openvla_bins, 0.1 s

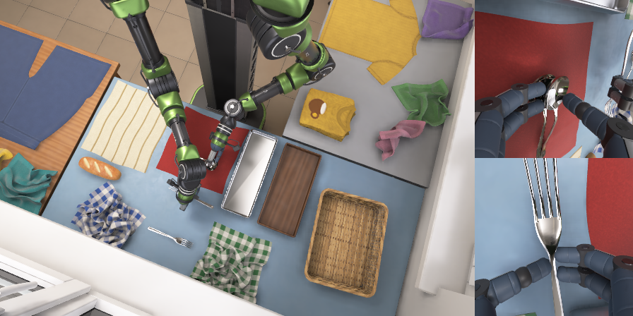R -185 155 1229, -1 24 97, 45 -87 22, 3, tips 0 -11 128, 12 9 130, -12 9 130. L -103 13 1258, -30 71 64, -35 54 -76, 20, tips 0 19 145, 12 -18 146, -12 -18 146. Base. Camera 1268, 1 -23 -97

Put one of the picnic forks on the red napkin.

128 128 128 128 128 128 1 128 128 128 128 128 128 128 128 128 128 127 127 128 128 128 59 128 128 128 128 126 128 128 127 127 128 128 128
